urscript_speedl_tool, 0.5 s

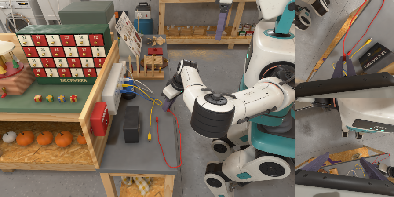R 333 328 903, 0 100 0, -40 0 -92, 128. L 75 599 685, -24 94 25, -73 0 -69, 12. Base. Camera 696, -1 62 78, 100 2 0

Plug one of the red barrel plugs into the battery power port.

speedl(in_tool([0.000, 0.000, 0.000, 0.00, 0.00, 0.00]), a=5) # right
rq_move(0) # right
speedl(in_tool([-0.030, 0.074, -0.080, -0.23, 0.00, -0.64]), a=5) # left
rq_move(255) # left
set_base([0.000, 0.000, 0.000])
